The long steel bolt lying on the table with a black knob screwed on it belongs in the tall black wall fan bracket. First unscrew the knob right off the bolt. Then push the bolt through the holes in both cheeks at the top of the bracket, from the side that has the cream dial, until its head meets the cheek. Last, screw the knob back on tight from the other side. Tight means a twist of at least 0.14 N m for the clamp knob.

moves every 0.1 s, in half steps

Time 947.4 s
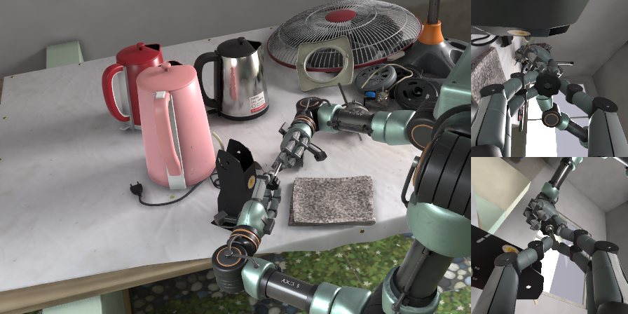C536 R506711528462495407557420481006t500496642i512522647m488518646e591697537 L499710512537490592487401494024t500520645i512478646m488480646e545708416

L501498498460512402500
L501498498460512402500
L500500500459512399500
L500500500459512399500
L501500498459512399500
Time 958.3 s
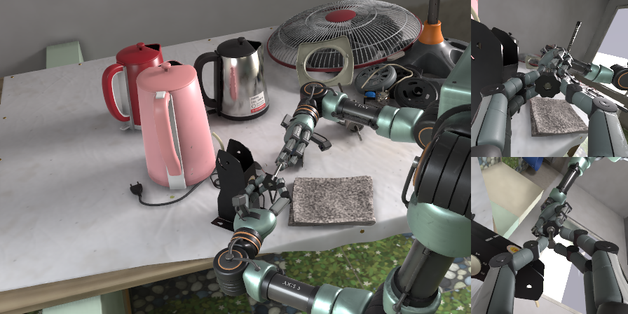C536 R507710529461511408548418470010t500490644i512522647m488513645e595699537 L499711511536487592588472462024t500520645i512478647m488479646e545708416

Rt500515495m500481491
Rt500520492
Lt500474488i500524491m500522492
Rm500480490 Lt500480492i500519493m500517494
Rt500516493m500478489 Lt500479491i500520493m500518494
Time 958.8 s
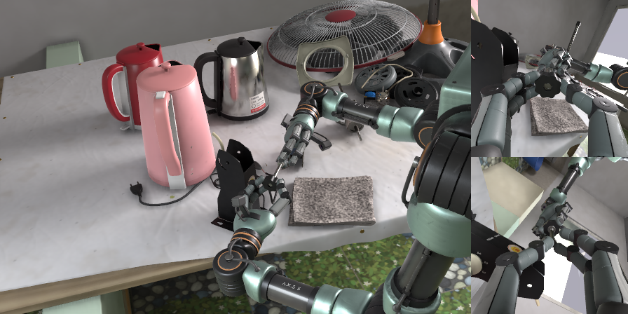C536 R507710530461511409548418469003t500497643i512522647m488513645e595699537 L499711511536488592588472462024t500520645i512478647m488479646e545708415

R500496496500500500500t500511495m501480490 Lt500476489i500522491m500520492
Lt500473487i500524490m500522491
R500498493 Lt500472486i500525489m500523490
Li500525490m500523491
R500498493500500500500t500493501m500502499
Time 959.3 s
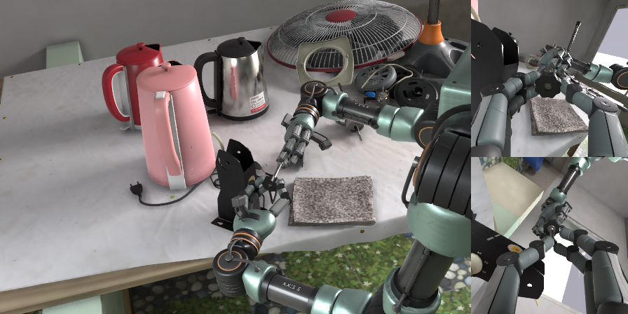C536 R507710530461512409548418469003t500497643i512522647m488513645e595699537 L499711511536487592588472462024t500520645i512479646m488479646e545708415

Rt500484502m500510500
Rt500485501m500511499
Rt500483501m500511500
Rt500492501m500501501
Rt500499501m500497502
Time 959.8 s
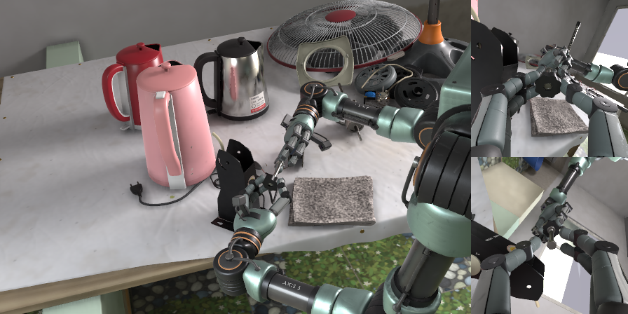C536 R507710529461512409548418469026t500479645i512522647m488522645e595699537 L499711511536487592588472462024t500520645i512479646m488479646e545708416

Rt500503501
Rm500497501
hold
hold
Rm500499500
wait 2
R500498500504498509500
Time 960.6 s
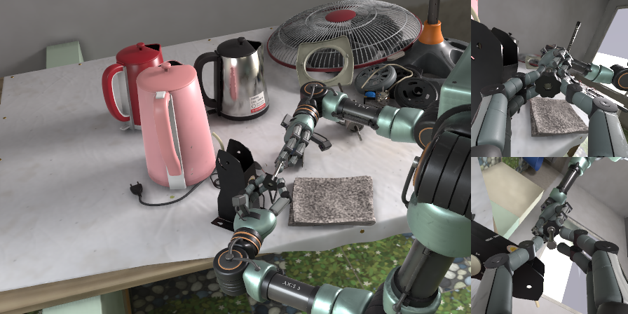C536 R507710529461512409548418469020t500483645i512522647m488518646e595699537 L499711511536487592588472462024t500520645i512479646m488479646e545708416

R498500499507496516500
R498500499504498512500
R499498497501500506500
hold
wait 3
R502500497
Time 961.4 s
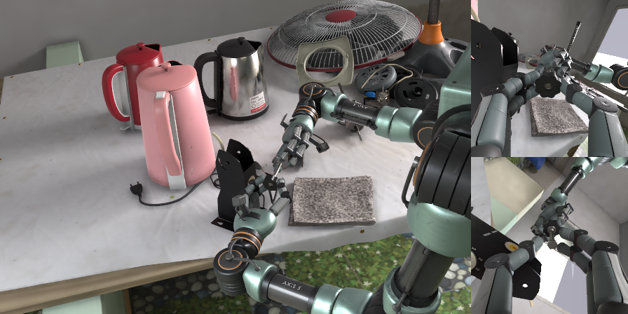C536 R507711529461511408555423468020t500483645i512522647m488518646e594699537 L499711511536487592588472462024t500520645i512479646m488479646e545708416

hold
R503498499
hold
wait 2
Rt500519494m500482493
Rm500481492
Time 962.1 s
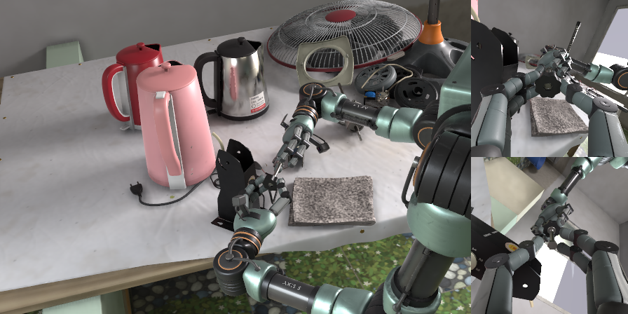C536 R507711529461511408555423468016t500486645i512522647m488516646e594699537 L499711511536487592588472462024t500520645i512479646m488479646e545708416

Rt500516495m500481491
R501498498t500520492m500481491
Rt500522490
Lt500477490i500521492m500519493
Rt500519490m500478489 Lt500480492i500519493m500517494
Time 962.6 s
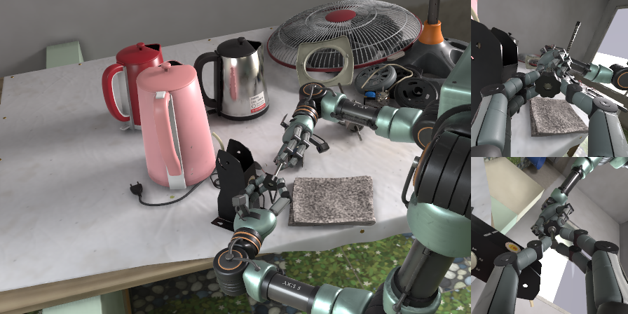C536 R507711529461511408555423468007t500495644i512522647m488516645e594699537 L499711511536487592588472462024t500520645i512479646m488479646e545708416

Rt500517491m500476489
hold
hold
L501498498493502481500
R501498498 L501498498485504460500
L500498500474508435500
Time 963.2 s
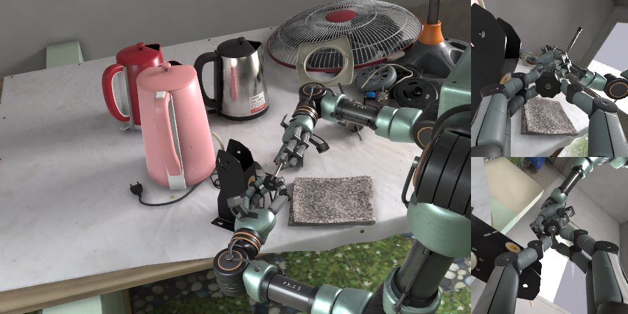C536 R507711529461511408555423468007t500495644i512522647m488516646e594699537 L499711511536487592582458462025t500521645i512479646m488479646e545708415

R500498500 L500496500464512414500
L500496500460514402500
R501498498 L501498498460512402500
L501498498459512399500
L501498498459514399500
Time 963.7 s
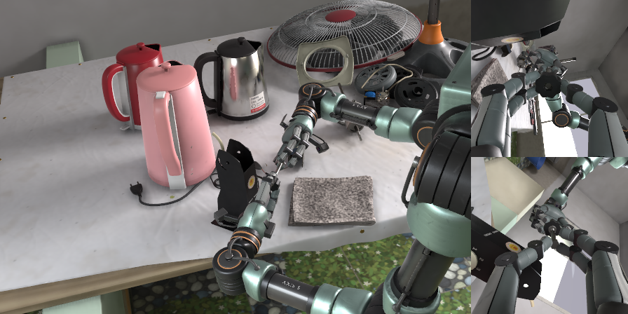C536 R506711529462511408555423468007t500495644i512522647m488517646e594699537 L499710511536488592503401486025t500521645i512479646m488479646e545708415

L500498500459514399500
L500498500460514402500
L500498500459514399500
L500498500459512399500
L501498498461512400500
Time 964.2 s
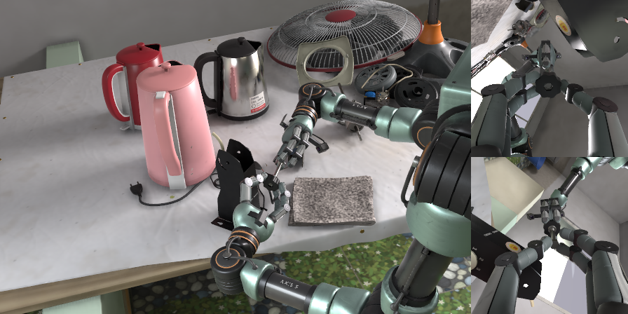C536 R506711529461511408555423468007t500495644i512522647m488517646e594699537 L498711512537489592429433520025t500521645i512479646m488479646e544708416

L501498498461514400500
L500500500459514399500
L500500500460514402500
L501500498460512402500t500478491m500518494
L503498499461512400500t500475489i500522491m500520492
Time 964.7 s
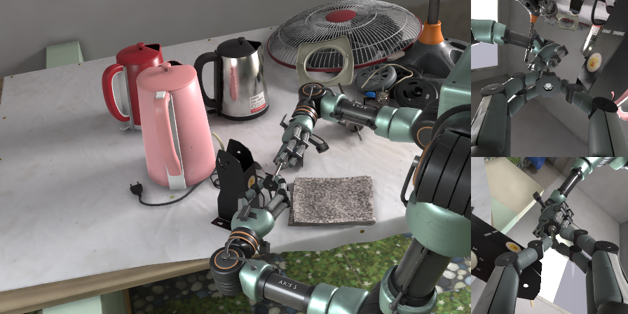C536 R506711529462511408555423468007t500495644i512522647m488517646e594699537 L498711512538488592412525539025t500521645i512479646m488479646e543708416

L503498499460514398500t500473487i500524490m500522491
L503500499461514400500t500471487i500525490m500523491
L501498498461514400500
L503498499460514402500
L504498498460514402500
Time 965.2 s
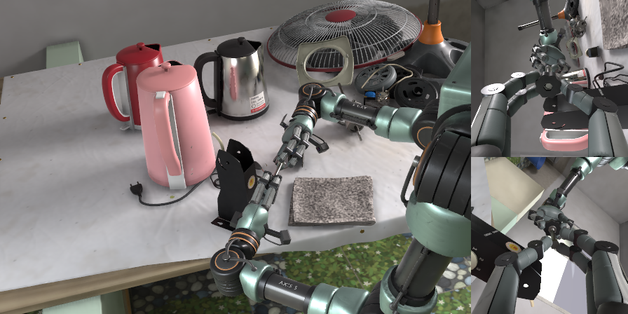C536 R506711529461511408555423468007t500495644i512522647m488517646e594699537 L499711512538487592487597519024t500521645i512479646m488480646e544708416

L504498498461512403500
L504498498461512400500
L503498499461514400500
L501498498460514402500
L501496498461514400500
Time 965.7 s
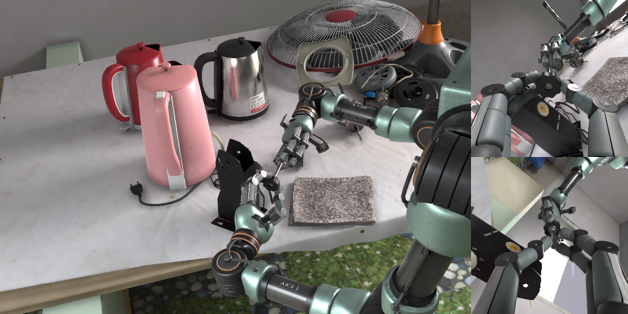C536 R506711529461511408555423468007t500495644i512522647m488517646e594699537 L499711511537487592571568481024t500521645i512479646m488480646e544708416

L502496497461512400500
R501498498 L504498498464512407500
L501498498476508443500
L499498497
L499498494
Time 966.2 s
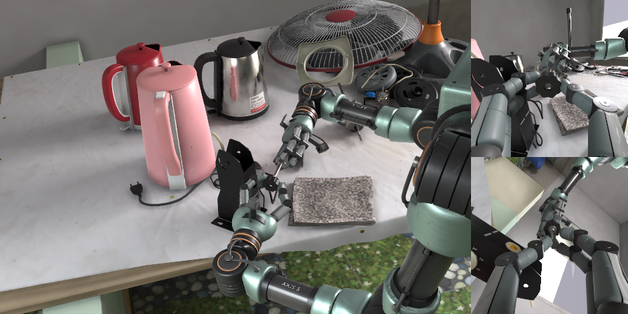C536 R506711529461511408555423468007t500495644i512522647m488517646e594699537 L499711511536487592592517466024t500521645i512479646m488480646e545708415

hold
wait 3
L500498496
L500498493
L497500489
L496500488
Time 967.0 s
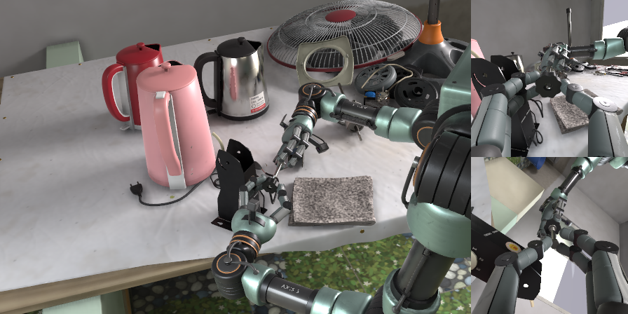C536 R506711529461511408555423468007t500495644i512522647m488517646e594699537 L498711509536487592592517466024t500521645i512479646m488480646e544708414

L497500486
L495500485
L494500482
L494500482
L497500486
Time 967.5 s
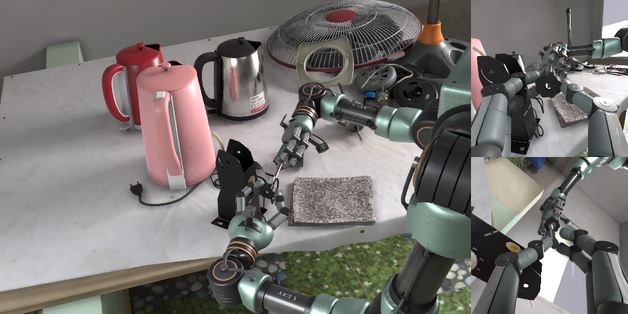C536 R506711529461511408555423468007t500496644i512522647m488517646e594699537 L497712506536487592592517466024t500521645i512479646m488480646e543708411

L498498492
hold
L501498498
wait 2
R511498512496506502500 L496496502496508502500
R524498529491512506500 L489494507492516505500
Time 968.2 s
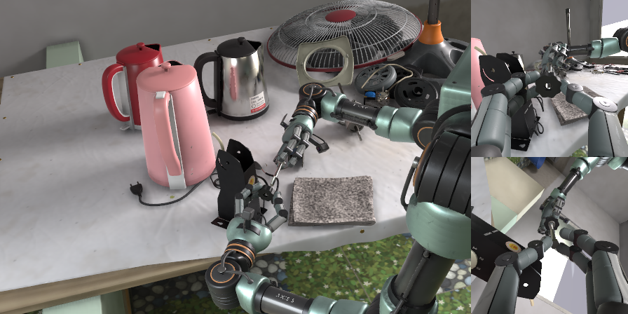C536 R507711530460510409555423468007t500496644i512522647m488517646e595699537 L496712505538488592592517464024t500521645i512479646m488480646e541708411

R535500545488516509500 L480492513491522506500
R537500554485520512500 L475492517489526507500
R523498554486518510500 L463488526491520506500
R501496552489516507500 L450486535495510504500
R471492543492508505500 L445486539
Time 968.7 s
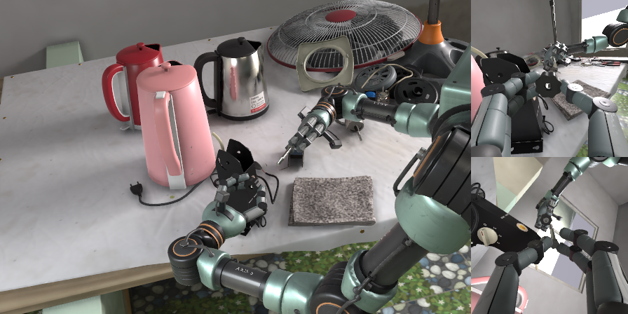C536 R512710544446496416556424468007t500496644i512522647m488517646e604699543 L487710511554497584583519447024t500521645i512479646m488480646e524700422

R449492537 L443486540
R439490530 L444486538
R442488530 L447486536
R446490526 L468488532
R458492519 L492494524
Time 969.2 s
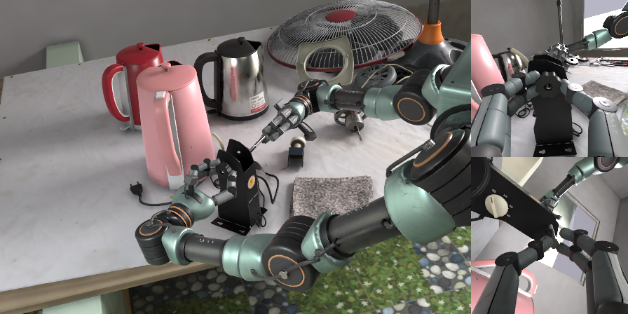C536 R497709554445494416557424469007t500496644i512522647m488517646e584685551 L473707521554497584583518447024t500521645i512479646m488480646e507684434

R475492503 L507496516
R491494492 L508496510
R501498491 L507496504
hold
hold
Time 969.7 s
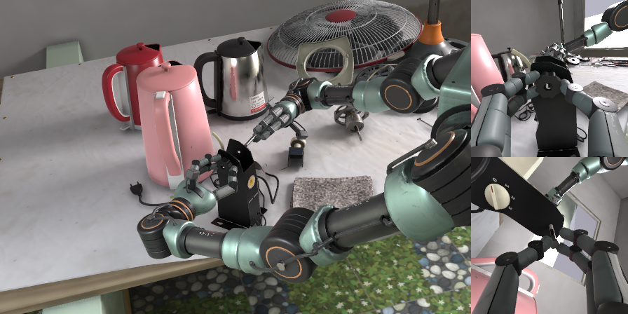C536 R493708554445494416556424468007t500496644i512522647m488517646e579681552 L474706524554497584583519447024t500521645i512479646m488480646e507683436

L502498497
hold
hold
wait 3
R504494498 L504496498
hold
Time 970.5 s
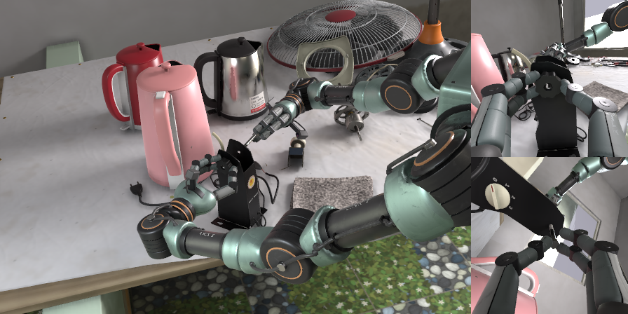C536 R493708554445494416556424468007t500496644i512522647m488517646e579681552 L474706524554497584583518447024t500521645i512479646m488480646e508683436

hold
hold
R501500494496504502500
R501502491495506504500
R501500491495504504500
hold
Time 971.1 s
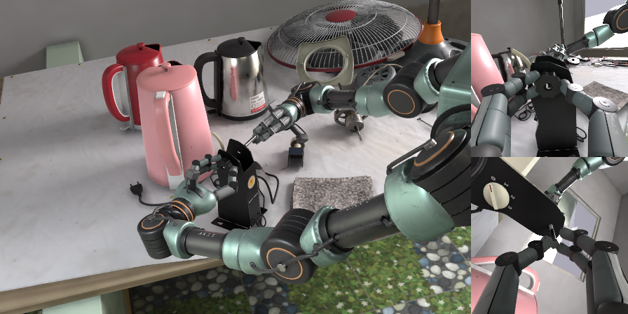C536 R493709553443491418557424469007t500496644i512522647m488517646e580683551 L474706524554497584583518447024t500521645i512479646m488480646e508684436

hold
hold
R501496494
R498496492
R499498490
R497498489
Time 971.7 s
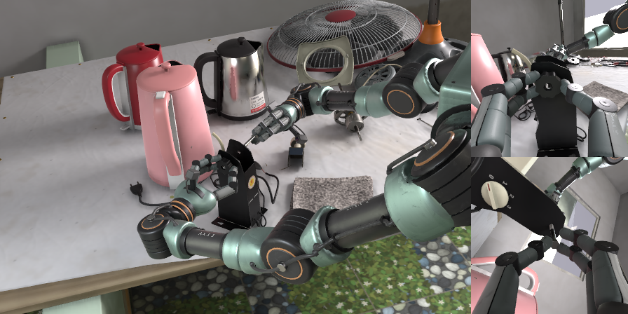C536 R493708552443490418557424469007t500496644i512522647m488517646e580683550 L474706524554497584583518447024t500521645i512479646m488480646e508683436

R496498488
R496496488
R496496488
hold
R496498491
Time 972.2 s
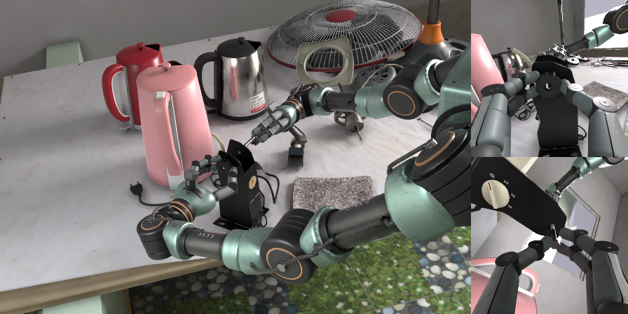C536 R492708552443490418557424469007t500496644i512522647m488517646e580683550 L474706524554497584583518447024t500521645i512479646m488480646e507683436

hold
hold
hold
hold
R501494491
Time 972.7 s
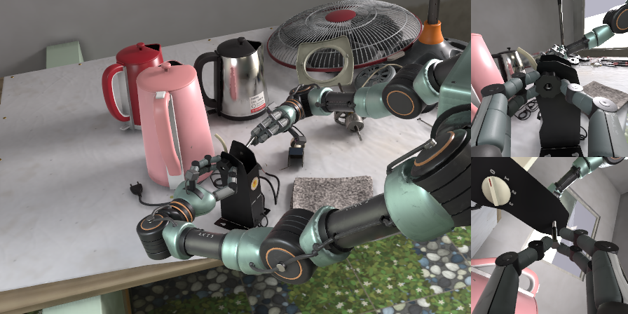C536 R492709552443490418557424469007t500496644i512522647m488517646e580683550 L474707524554497584583518447024t500521645i512479646m488480646e507683436

R505494489
R505494489
R503494488
R500494488
R498496487
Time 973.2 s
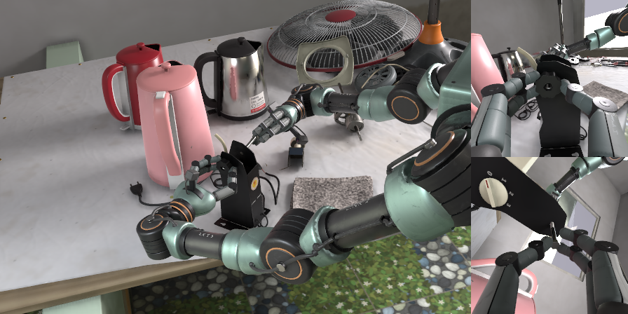C536 R493708551443490418557424469007t500496643i512522647m488517646e582686549 L474707524554497584583518447024t500521645i512479646m488480646e507683436

hold
R496496488
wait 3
R498496492
R501496494 L507496504
R503496495
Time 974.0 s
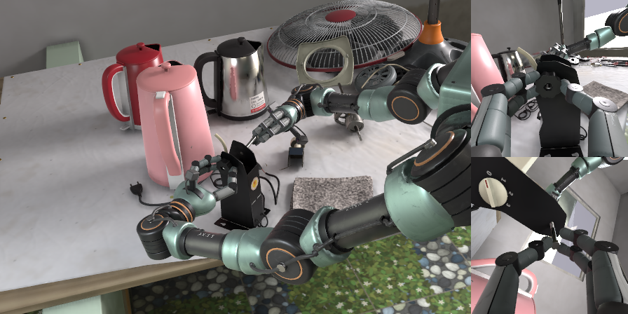C536 R493708551443490418557424469007t500496643i512522647m488517646e582686549 L474707524554497584583518447024t500521645i512479646m488480646e508683436

R504498493 L507496504
R505498491 L507496504
R505498491
hold
hold
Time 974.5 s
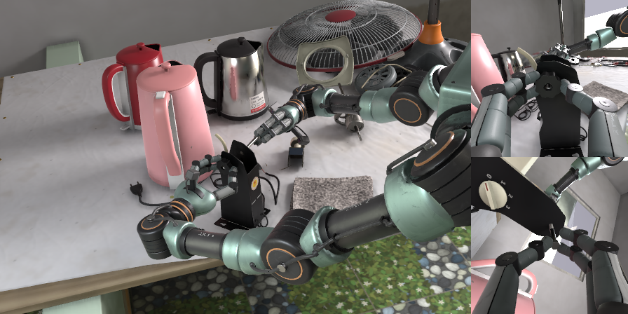C536 R494708551443490418557424469007t500496643i512522647m488517646e584687548 L474706524554498584583518447024t500520645i512479646m488479646e508684436

hold
R500496493509498512500
R499496494517498525500
R499496494522500530500
R497496493522500533500
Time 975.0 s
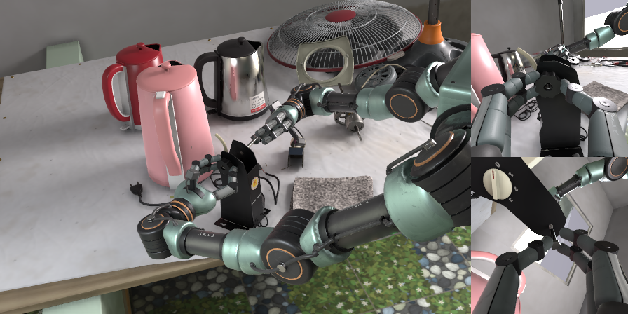C536 R494708551445491417569439461006t500496643i512522647m488517646e582685549 L474706524554498584583518447024t500521645i512479646m488479646e508684436

R497496493522498533500
R496494495522498533500
R497494493520500531500
R499494494522500530500
R499494494523500531500
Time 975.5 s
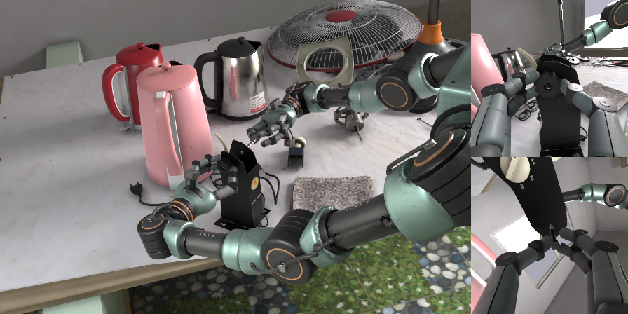C536 R493708551448491415582467453007t500496643i512522647m488517646e577679552 L474706524554498584583518447024t500521645i512479646m488479646e508684436

R497494493520500529500
R500494493513500520500
hold
hold
hold
R501496494 L504496500
